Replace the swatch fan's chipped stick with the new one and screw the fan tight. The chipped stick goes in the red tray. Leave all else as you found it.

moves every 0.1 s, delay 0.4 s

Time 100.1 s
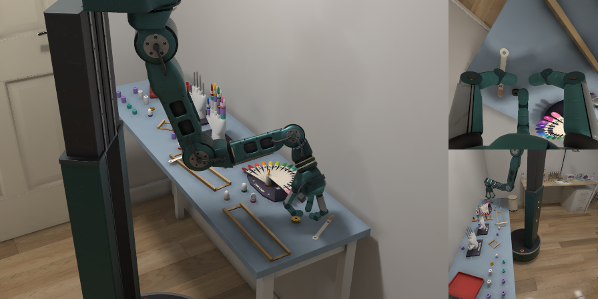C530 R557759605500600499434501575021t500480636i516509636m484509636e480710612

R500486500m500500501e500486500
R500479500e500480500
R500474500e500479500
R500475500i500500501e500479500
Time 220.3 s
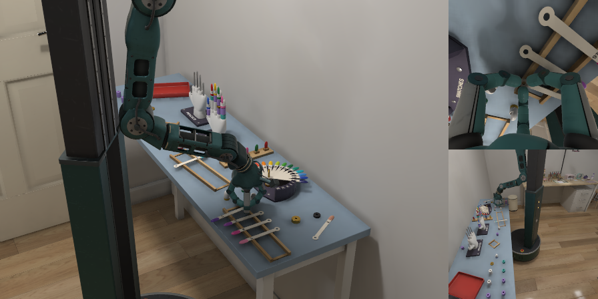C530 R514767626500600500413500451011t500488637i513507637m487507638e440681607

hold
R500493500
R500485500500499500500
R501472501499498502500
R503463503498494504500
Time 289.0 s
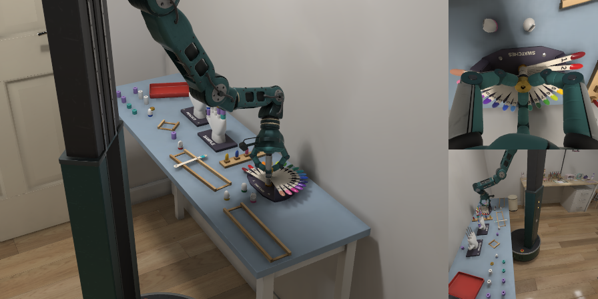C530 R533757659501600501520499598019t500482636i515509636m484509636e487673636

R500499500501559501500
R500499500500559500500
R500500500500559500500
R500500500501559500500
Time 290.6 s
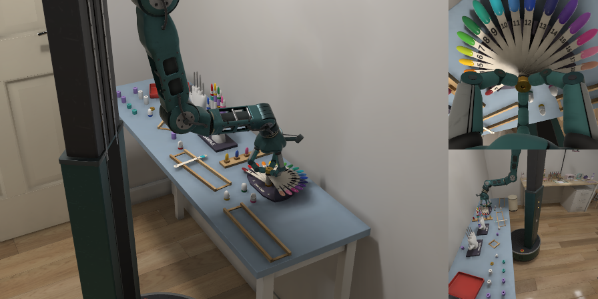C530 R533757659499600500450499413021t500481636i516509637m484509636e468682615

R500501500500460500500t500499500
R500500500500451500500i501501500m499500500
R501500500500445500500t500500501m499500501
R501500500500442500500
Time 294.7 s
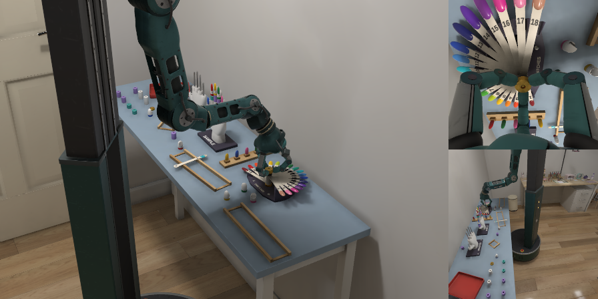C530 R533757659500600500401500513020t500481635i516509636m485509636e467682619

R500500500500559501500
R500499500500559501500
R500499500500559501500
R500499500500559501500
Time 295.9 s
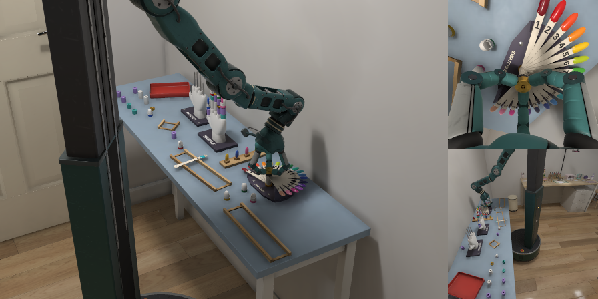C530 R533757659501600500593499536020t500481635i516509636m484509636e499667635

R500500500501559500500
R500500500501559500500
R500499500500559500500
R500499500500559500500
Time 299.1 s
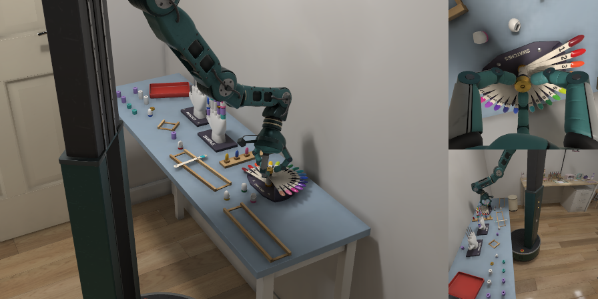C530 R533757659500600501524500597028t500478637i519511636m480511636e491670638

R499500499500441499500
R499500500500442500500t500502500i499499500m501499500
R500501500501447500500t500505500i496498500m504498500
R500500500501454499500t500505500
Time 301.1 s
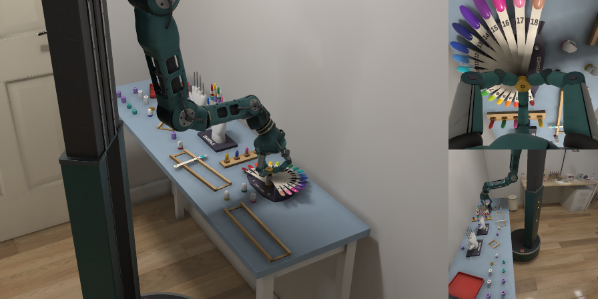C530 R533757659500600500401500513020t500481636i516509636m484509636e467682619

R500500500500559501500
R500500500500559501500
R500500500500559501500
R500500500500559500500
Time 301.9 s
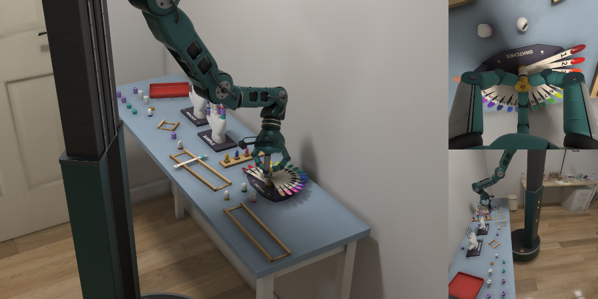C530 R533757659500600501531499595020t500482636i516509636m484509636e492670638

R500500500500558500500
R500500500501559500500
R500500500501559500500
R500500500501559500500
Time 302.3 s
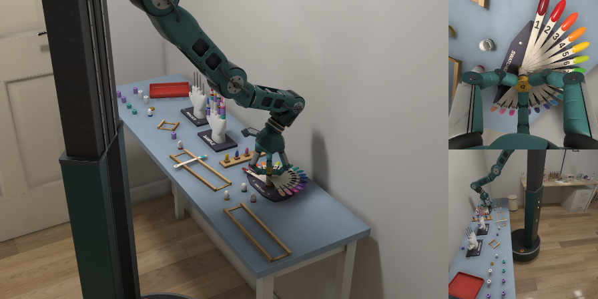C530 R533757659500600500594500535020t500482636i516509636m484509636e500667636

R500500500500559500500
R500500500500559500500
R500500500500559499500
R500500500500559499500
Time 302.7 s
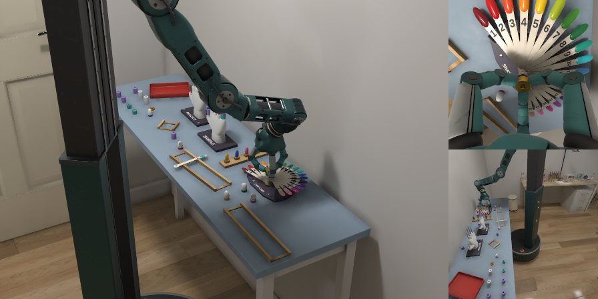C530 R533757659500600500587500450020t500482636i516509636m484509636e493673626

R500500500500556500500t500505497i493495495m507495495
R500500500501550500500t500501499i498499499m502499499
R500500500500544499500t500499500i501500500m499500500
R500500501500532499500t500498500i501501500m499501500
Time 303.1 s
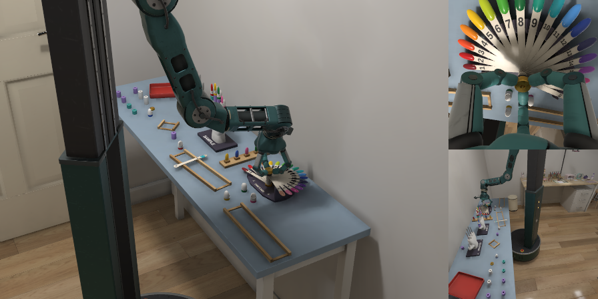C530 R533757659500600499516499401020t500482636i516509636m484509636e477680618

R500500501501516499500t500498500i502501500m498501500
R500500500500495500500t500497500i502501500m498501500
R500500500499474500500t500498500
R500501500500462500500
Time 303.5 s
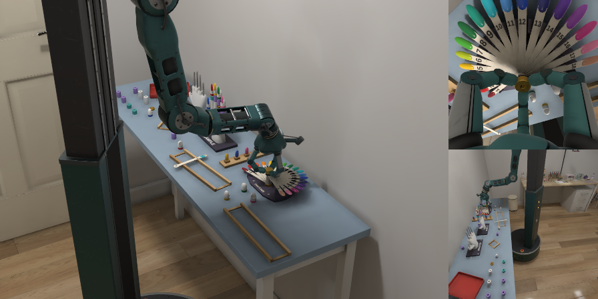C530 R533757659499600499444499417022t500481636i516509636m484509636e466682615

R500501500500453501500
R500500500500446501500m499501500
R501499500501442500500i501500500
R501500500501440500500
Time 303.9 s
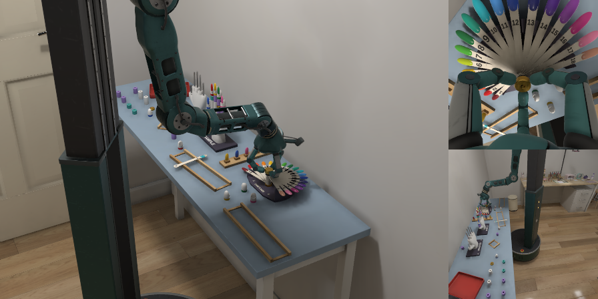C530 R533757659500600499447500415027t500478636i519511636m482511636e466682615

R501500500500440500500
R501500501499441500500
R500499501499441500500
R500499500499441501500
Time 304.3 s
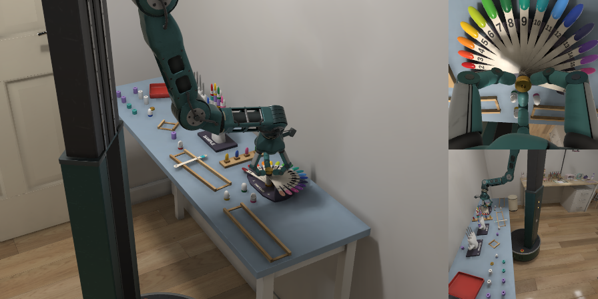C530 R533757659500600500521500402028t500478636i519511636m481511636e477680618

R500500500499441501500
R500500500500441500500
R500499501500441500500
R499499501500441500500
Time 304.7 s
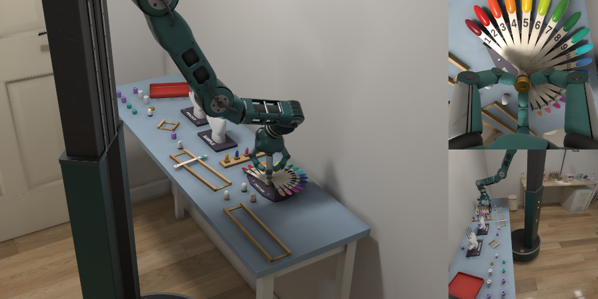C530 R533757659501600500589499455029t500477636i519511637m480511636e492673626

R499499501499441500500
R499500500499441500500
R500500500500441500500
R500501499500441500500
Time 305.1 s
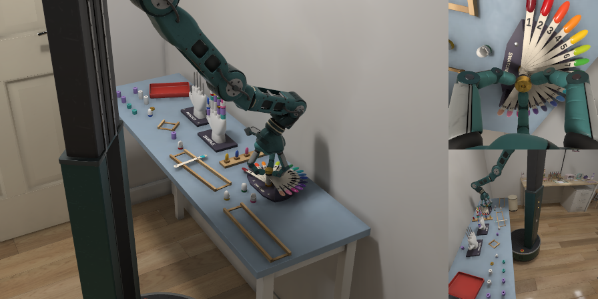C530 R533757659500600501591499540029t500477636i520511637m480511636e500667636

R499500499500441499500
R499500500500441499500
R499500500500442499500
R499500500500442500500
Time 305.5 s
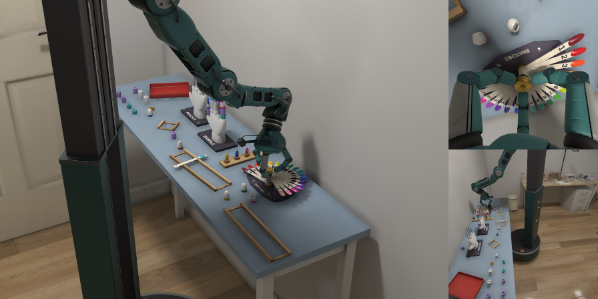C530 R533757659500600501526499596029t500477636i520511637m480511636e492670638

R499500499500441500500
R500500499500441499500t500501500i499499500m501500500
R500500499501446499500t500505500i496497500m504498500
R500500500501453500500
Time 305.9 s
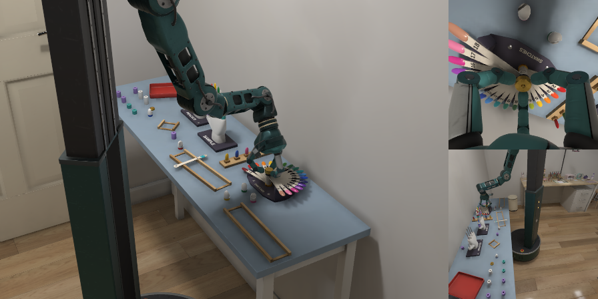C530 R533757659500600501451499587029t500477636i520511637m480511636e478678630

R500501500501459500500t500504500i496497500m504498500
R500501500500474499500t500499500i499500500m504498500
Rt500500499i497498498m502499499
Rt500504497i492496495m507496496
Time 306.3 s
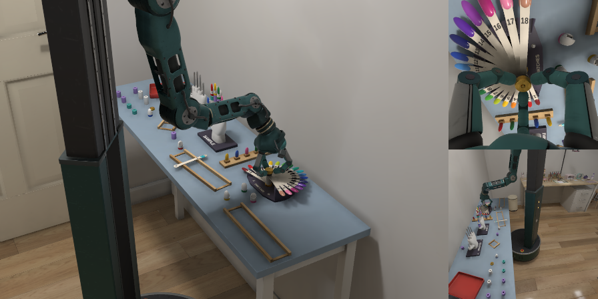C530 R533757659500600500400500509027t500479636i519511637m481511636e467682619

Rt500509495i488493492m510494492
R501500500t500507496i491494494m508495494
hold
R501499500500502500500
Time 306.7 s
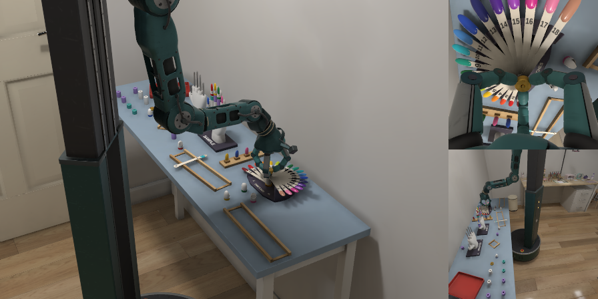C530 R533757659500600500405500470022t500480637i517510637m484509637e464682616

R501500500500515500500
R501500500500532500500
R500500500500542500500
R500500500500550500500t500507496i491494493m509494493
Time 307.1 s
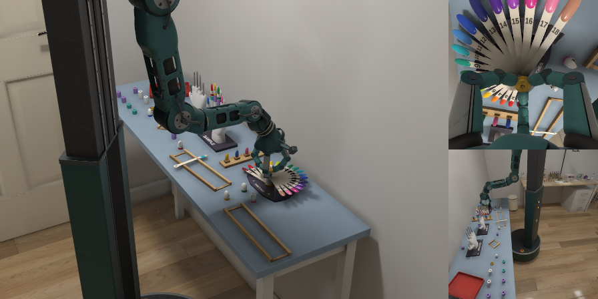C530 R533757659500600500404500470020t500481636i516509636m485509636e464683616

R500500500500556500500i489493493m510494493
R501500500500559500500t500509495i488493491m511493491
R501500500500560500500
R500500500500559500500i488493492
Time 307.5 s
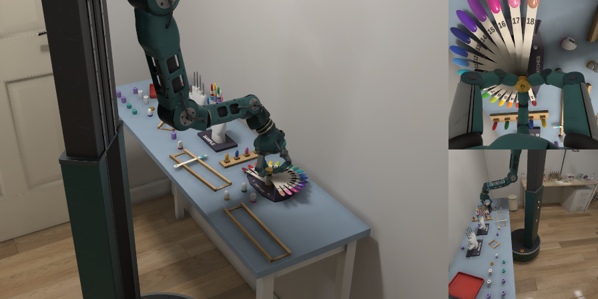C530 R533757659500600500400500509020t500481636i516509636m485509636e467682619

R500499500500559501500t500508495m511493492
R500499500500560501500
R500499499500559501500
R500499499500559500500
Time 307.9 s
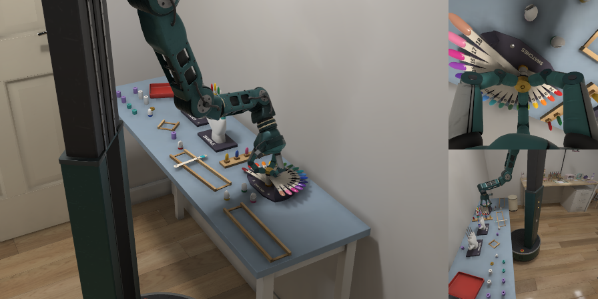C530 R533757659501600500452500588019t500482636i515509636m485509636e477678630

R500499499500559500500
R500499499500559500500t500507496i491493493m509494493
R500499499500559500500t500506497i492494495m508494494
R500500500500559500500t500507496i491493493m510493492
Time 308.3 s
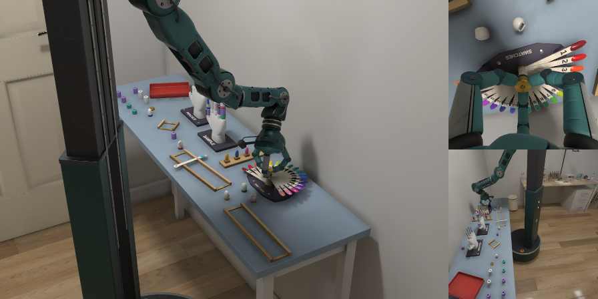C530 R533757659500600500537500593019t500482636i515509636m485509636e491670638

R500500500501560500500t500508495i489493492m511493491
R499500500501559500500t500507496i491493493m510493492
R499500500501559500500t500505497i493494495m508494494
R499500500500559500500t500506497i492494495m508494494
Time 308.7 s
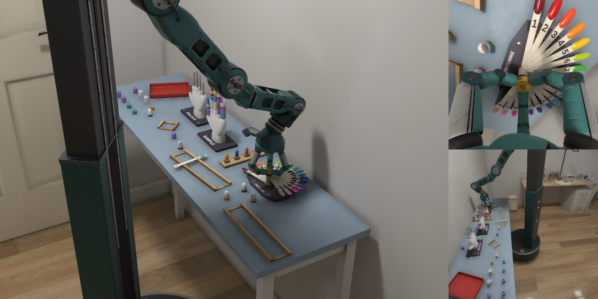C530 R533757659500600499595500530020t500481636i515509636m485509636e500666636

R499500500500559500500t500507496i491493493m509493492
R499500500500559500500t500508495i490493492m511492491
R500500500500560499500i489492492m511492491
R500499501500559499500i489492492m511492491
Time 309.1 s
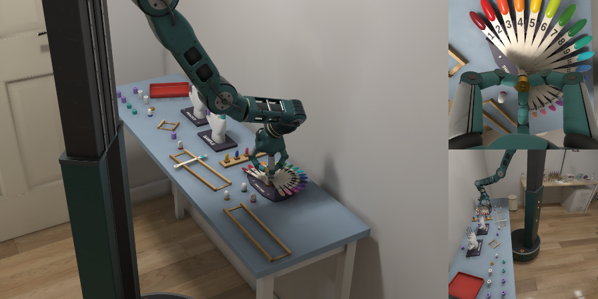C530 R533757659500600500583500445020t500481636i515509636m485509636e493673626

R500499501500558499500i489492492m511492491
R500499501500552499500i489492492m511492491
R500499501500546499500i489492492m511492491
R501499501500537499500t500505497i493495495m507495495
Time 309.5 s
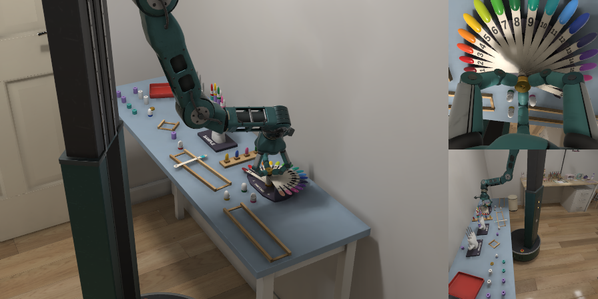C530 R533757659499600499521500402019t500481635i515509636m485509636e478680619

R501499501501520499500t500501499i499499499m501499499
Rt500499500i501500500m499500500
Rt500498500i501500500m499501500
Rt500497500i501501500m499501500
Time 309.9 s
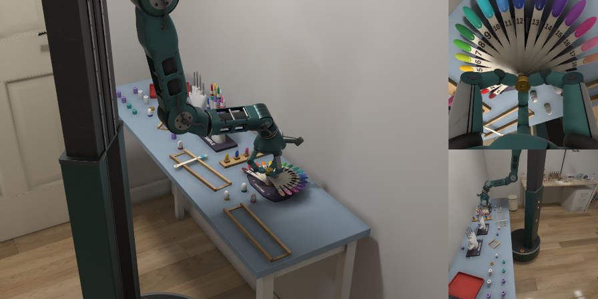C530 R532757659500600500441499419019t500481636i515509636m485509636e467682615

Rt500497500i502501500m498501500
Rt500497500i503502499m497502499
hold
Rm498501500
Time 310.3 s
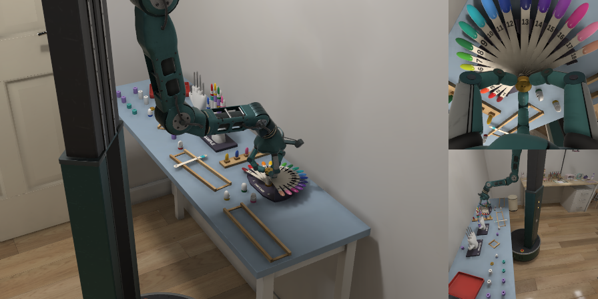C530 R533757659500600501433501426023t500480636i517510637m483510636e465682615

hold
Rt500499501i501501501
hold
hold
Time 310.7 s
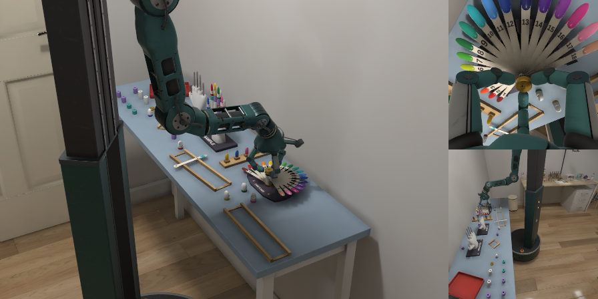C530 R533757659500600500433501426029t500477636i519511636m480511636e465682615

R500494500
R500488499
R500484499
R497484501500498501500t500503500i497498500m502499500
R486488505500486501500t500506500i495497500m504498500
R473494510500471500500
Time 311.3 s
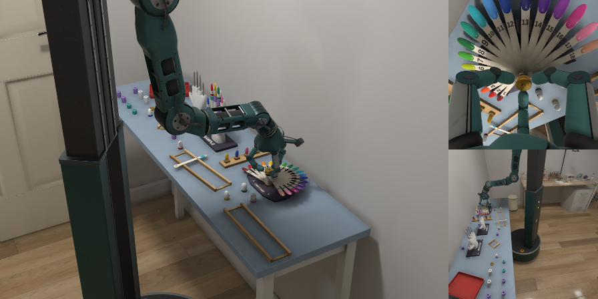C530 R533755659500600500433501426032t500476637i521512637m479512636e465683615

R463497514500458500500t500500499i499499499m501499500
R457499516500452500500t500503497i495497496m505497497
R455500517500449500500t500500499i498499499m501499499
R454500517500448501500t500504498i494496497m506497497
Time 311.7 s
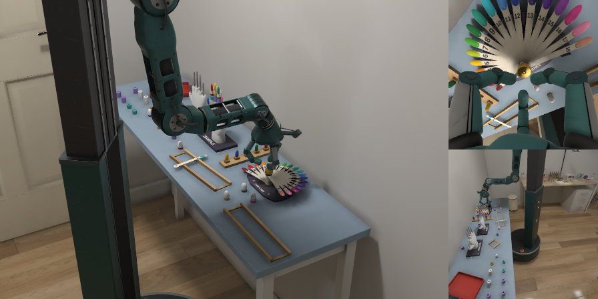C530 R529750660500600500444500417025t500479637i518510637m481511636e463683613

R454500517500449501500t500506497i491495495m508495495
R454500517500449501500t500500501i500500501m500500501
R454500517500448501500i505503503m497502503
R454500517500448501500t500496503
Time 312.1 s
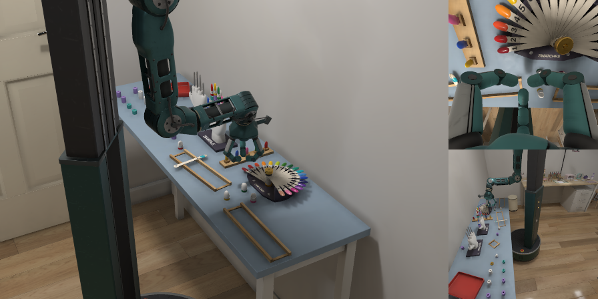C530 R510749666501600500513499401019t500482635i514508635m485509635e459683611

R454501517500449501500
R454501517499449501500
R454500517499448501500
R455501518499449501500
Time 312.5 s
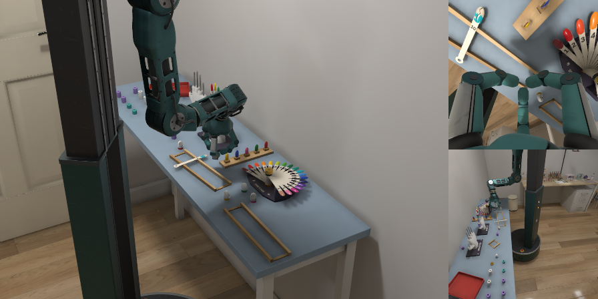C530 R490749673501600500579499438016t500483635i513508635m486508635e459683613

R457509517499452501500
R462519514500458501500
R476527508500473501500
R490529503500489501500
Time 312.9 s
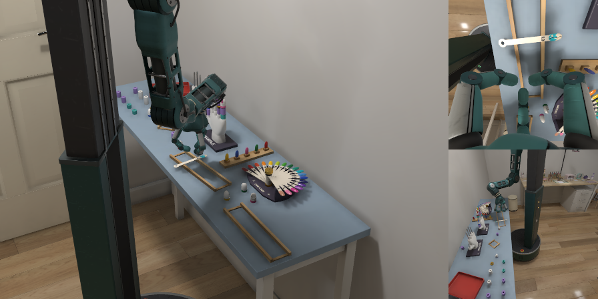C530 R470749680501600500599499511020t500481636i516509636m485509636e461682620

R498518501
R501506500
R501500500500500500500
hold
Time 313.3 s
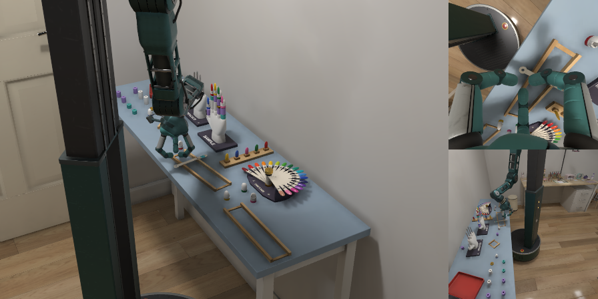C530 R456759685500600500581500558020t500481636i516509636m485509636e460680632

R500501500
R500506499502500498500
R501511499503500496500
R500512499
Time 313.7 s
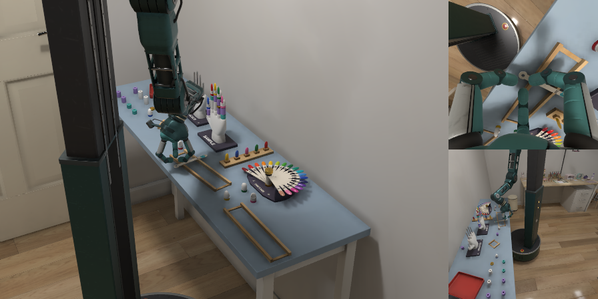C530 R456761685500600500581500559020t500481636i516509636m485509636e461679635

R500510499
R500507500
R501505501
R502502502
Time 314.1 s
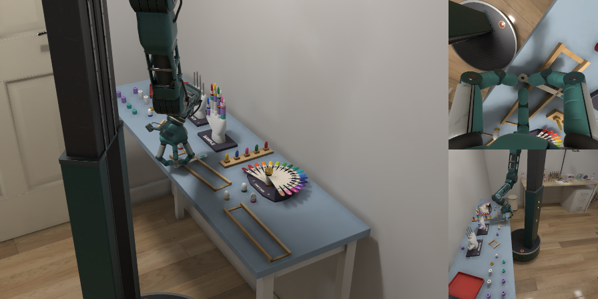C530 R456765685503600502581496559020t500481636i516509636m485509636e460679634

R504500503
R507500504
R508500505
R508500506
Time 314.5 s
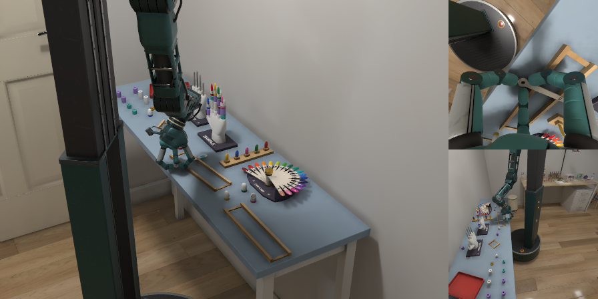C530 R457768685503600502581496559020t500481636i516509636m485509636e460679636

R508499506
R506501504499500502500
R504501503498500503500
R502500502498500502500
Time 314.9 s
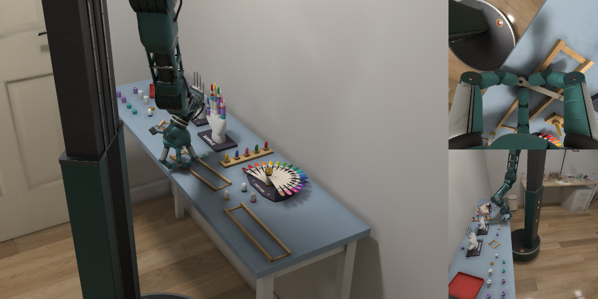C530 R459768687503600502581496559020t500481636i516509636m485509636e461678638

hold
hold
Rt500503500i498499500m502499500
Rt500505500i496498500m504498500
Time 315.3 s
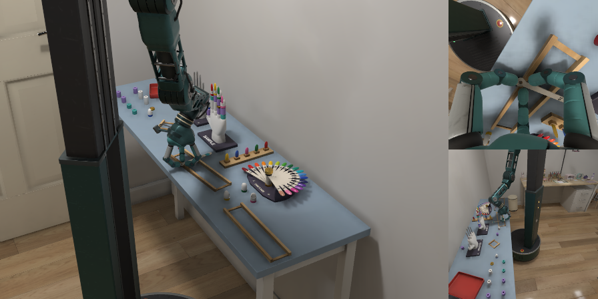C530 R462768689501600500581499559020t500481636i516509636m485509636e463676643

hold
Rt500504500i496498500m504498500
Rt500504500i496498500m504498500
Rt500500499i499499499m501499499
Rt500499499
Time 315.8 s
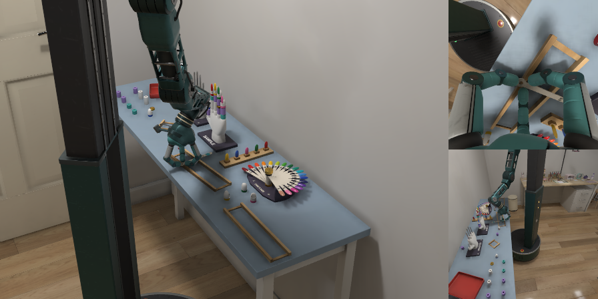C530 R462768689500600500581500559017t500484636i515509636m486508636e464676644

hold
hold
hold
hold
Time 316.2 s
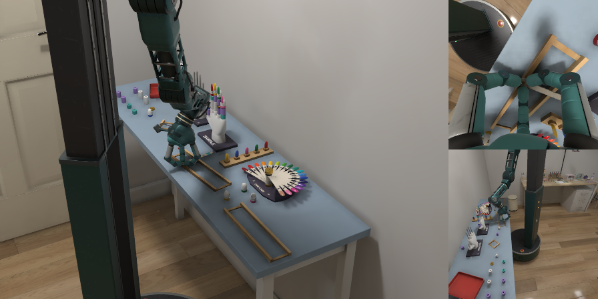C530 R462768689500600500581500559012t500487637i513507637m487507637e464676644

hold
R500493500
R500486500501500500500
R500477499504499495500
R500470498507498490500
R505467495510492487500
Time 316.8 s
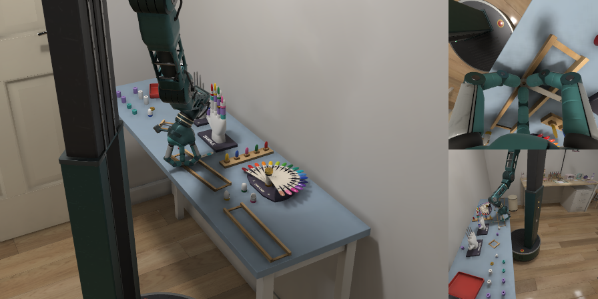C530 R462768689500600500581500559013t500485636i513508636m487507636e464676644

R520468490514475486500
R532474487515461487500
R538484486511456491500
R539491486507455495500
